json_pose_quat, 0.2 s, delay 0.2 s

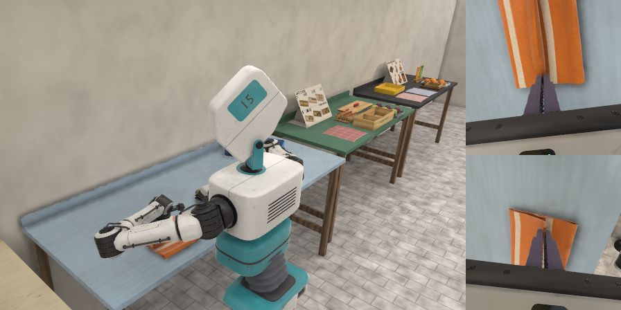R 438 -126 856, 41 11 -91, -91 7 -40, 5. L 463 105 856, 39 -17 -91, -91 7 -40, 3. Base. Camera -653 986 1880, 58 -71 -41, -77 -64 3
{"right": {"position": [0.438, -0.126, 0.856], "rotation": [0.189, -0.673, 0.708, -0.105], "gripper": 0.005}, "left": {"position": [0.463, 0.105, 0.856], "rotation": [0.088, -0.651, 0.727, -0.198], "gripper": 0.003}, "base": [0.000, 0.000, 0.000]}

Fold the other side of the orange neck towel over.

{"right": {"position": [0.432, -0.127, 0.851], "rotation": [0.201, -0.669, 0.706, -0.118], "gripper": 0.004}, "left": {"position": [0.458, 0.104, 0.850], "rotation": [0.101, -0.646, 0.727, -0.210], "gripper": 0.004}}
